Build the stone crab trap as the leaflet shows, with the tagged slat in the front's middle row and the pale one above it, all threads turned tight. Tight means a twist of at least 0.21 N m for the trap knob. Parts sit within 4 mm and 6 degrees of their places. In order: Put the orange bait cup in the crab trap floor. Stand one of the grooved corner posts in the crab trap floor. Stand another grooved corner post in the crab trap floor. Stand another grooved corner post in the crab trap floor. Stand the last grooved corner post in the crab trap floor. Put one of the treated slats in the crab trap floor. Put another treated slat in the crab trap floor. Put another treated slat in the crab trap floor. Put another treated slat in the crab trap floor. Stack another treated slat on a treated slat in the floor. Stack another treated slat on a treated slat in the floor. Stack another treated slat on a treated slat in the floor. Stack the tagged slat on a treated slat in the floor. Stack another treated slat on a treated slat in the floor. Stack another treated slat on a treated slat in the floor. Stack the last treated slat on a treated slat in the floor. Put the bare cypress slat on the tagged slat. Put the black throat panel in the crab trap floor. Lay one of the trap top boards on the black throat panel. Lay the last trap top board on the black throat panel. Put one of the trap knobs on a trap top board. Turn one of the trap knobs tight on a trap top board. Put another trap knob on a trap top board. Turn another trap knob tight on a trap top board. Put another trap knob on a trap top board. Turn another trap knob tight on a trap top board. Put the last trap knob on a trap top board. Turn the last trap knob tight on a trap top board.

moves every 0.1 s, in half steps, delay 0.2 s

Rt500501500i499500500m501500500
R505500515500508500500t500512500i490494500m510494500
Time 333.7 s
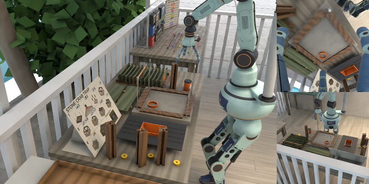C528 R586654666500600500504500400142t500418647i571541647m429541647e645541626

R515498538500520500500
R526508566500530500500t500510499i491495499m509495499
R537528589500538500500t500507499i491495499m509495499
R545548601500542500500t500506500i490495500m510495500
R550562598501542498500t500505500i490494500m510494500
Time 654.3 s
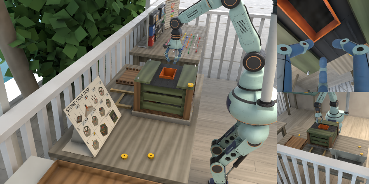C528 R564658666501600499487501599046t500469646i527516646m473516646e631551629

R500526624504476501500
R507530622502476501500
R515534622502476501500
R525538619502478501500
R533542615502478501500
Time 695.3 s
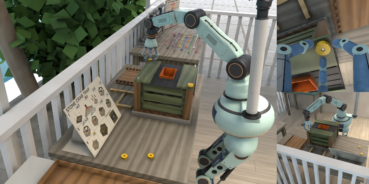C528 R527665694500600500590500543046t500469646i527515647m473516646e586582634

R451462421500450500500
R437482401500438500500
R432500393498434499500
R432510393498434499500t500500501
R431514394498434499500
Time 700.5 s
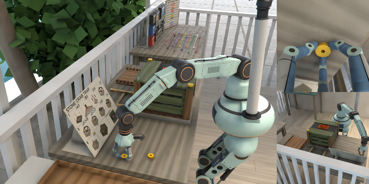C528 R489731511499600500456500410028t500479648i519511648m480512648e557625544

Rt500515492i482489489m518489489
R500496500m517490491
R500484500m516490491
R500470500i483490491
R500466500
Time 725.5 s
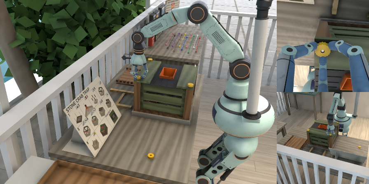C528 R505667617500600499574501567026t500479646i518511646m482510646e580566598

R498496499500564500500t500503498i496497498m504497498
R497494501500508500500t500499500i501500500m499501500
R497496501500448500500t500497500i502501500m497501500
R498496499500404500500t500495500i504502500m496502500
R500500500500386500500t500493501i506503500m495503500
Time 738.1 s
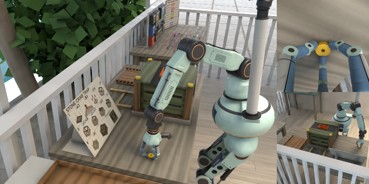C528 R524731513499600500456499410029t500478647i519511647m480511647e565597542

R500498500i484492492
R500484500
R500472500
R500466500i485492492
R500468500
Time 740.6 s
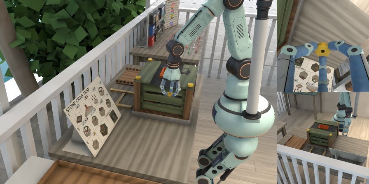C528 R550664565498600498472498404026t500479646i518510646m481511646e612544579

R558478617503494499500
R558478617503494497500
R558476617503494497500
R558476617503494499500
R559476619503494499500
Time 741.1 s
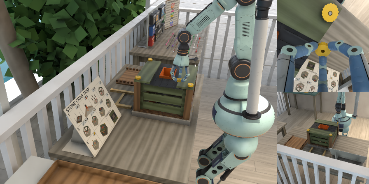C528 R566658597499600498478498403026t500479646i518510646m481511646e631540584

R560476617503494499500
R557476618503494499500
R557478618503494497500
R558480617503494497500
R559482619503494499500
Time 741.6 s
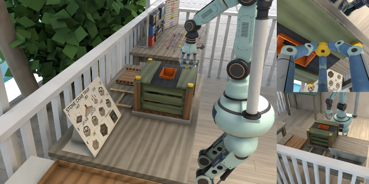C528 R582651628498600498484498401026t500479646i518510646m481511646e636539581

R560486622503494499500
R560498622503494497500
R558514617503494497500
R546540593503492499500
R534560567503492499500
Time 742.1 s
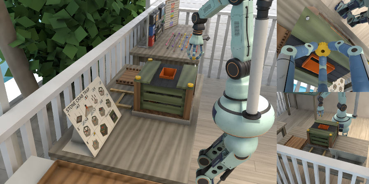C528 R598648660499600499489499401026t500479646i518510646m481511646e629541591

R519562535
R506552511
R502530501
hold
hold
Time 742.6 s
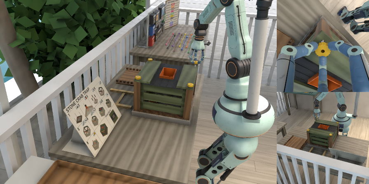C528 R604662672499600499493499400026t500479646i518510646m481511646e624545607

hold
R499502502500496500500
R501504503500486500500
R501506503500484500500
R501508503500490500500
R500510500
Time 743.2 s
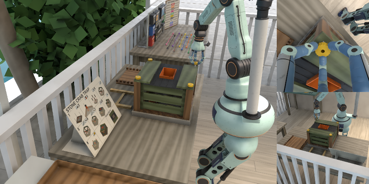C528 R604663673499600500498500400026t500479646i518510646m481511646e624545608

R500510500
R500510500
R500510500
R500508500
hold
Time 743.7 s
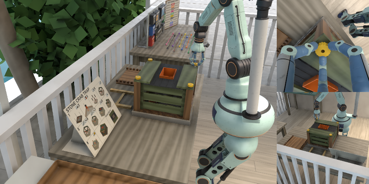C528 R604665673499600500502500400026t500480645i518510646m481511646e623546610

hold
R500502500500550500500
R500502500501600498500
R499502502501618498500i484494493m516489491
R499502502501620498500
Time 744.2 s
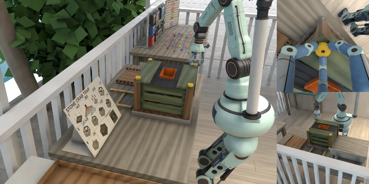C528 R604666673499600500488500401026t500480645i518510646m482511646e623546610

R501502503500618500500
R499502502500618500500
R499502502500620500500
R501502503501620498500
R500502504501620498500
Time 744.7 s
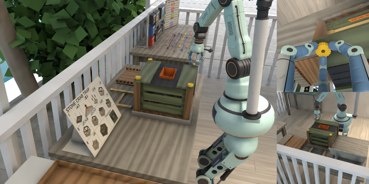C528 R604666672500600500406500467026t500480645i518511646m482511646e623546610

R500502504500618500500
R500502504500620500500
R500502504500616500500
R501502503501618498500
R503502503501620498500
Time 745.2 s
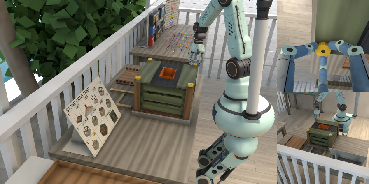C528 R604666672500600500429500571026t500480645i519510646m482511645e623546610

R503502503502620501500
R503502503502618501500
R503502503501618498500i483495492m514489492
R503502503501618498500
R503502503500618500500
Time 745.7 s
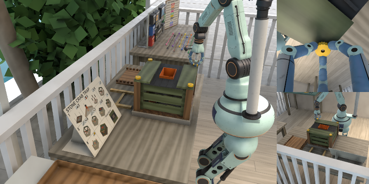C528 R604666672500600500532500595026t500479645i519510646m482511645e623546610

R502502501500618500500
R502502501500620500500
R502502501501620498500
R502502501501620498500
R502502501500620500500i485495494m517491492
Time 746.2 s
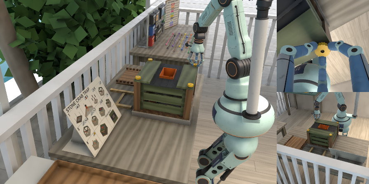C528 R604666673500600500599500513026t500479645i517510645m481510645e623546611

R502502501500620500500
R500502500501610498500t500509496i489495495m513493494
R500502500501564498500t500503499i496498498m505497498
R501502498500508500500t500498500i501500500m499500500
R501502498500450500500t500496500i502501500m497501500
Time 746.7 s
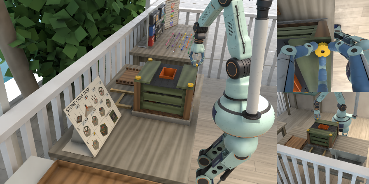C528 R604666673500600500557500418026t500479645i517511646m481510646e623546611

R500502500500406500500t500495500i504502500m496502500
R500500500500388500500
R500498500500384500500
R500500500500382500500t500498500i503502500m499502500
R500500500500384500500t500498501i503502501m499502501
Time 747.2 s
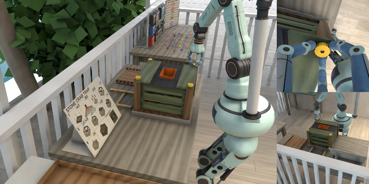C528 R604667673500600500590500456035t500474646i521513646m477512646e623546610

R500500500499384502500t500498501
R500500500499382502500i502501501
R500500500500382500500m499501500
R500500500500382500500i501500500
R500500500500384500500
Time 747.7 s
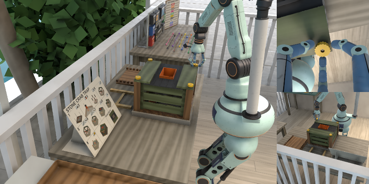C528 R604666672500600500579500561041t500471646i524515647m475514647e623546610

R500500500500384500500
R500500500498384499500
R500500500498386499500
R499500502500384500500
R500500500500384500500
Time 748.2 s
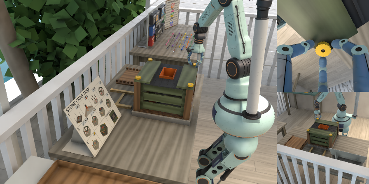C528 R604666672500600500481500598043t500471647i525515647m474515647e623546610

R500500500500384500500
R500500500499384502500t500499500
R500500500500384500500
R500500500500382500500
R500500500500384500500
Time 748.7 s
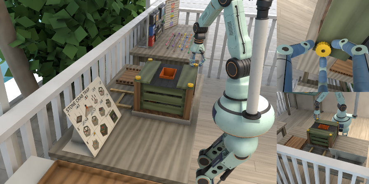C528 R604666673500600500404500527043t500471647i525515647m474515647e623546610

R500500500500384500500
R500500500500386500500
R500500500500386500500t500506500i495497500m505497500
R500500500500384500500t500512500i490494500m511494500
R500500500500390500500t500512500i490494500
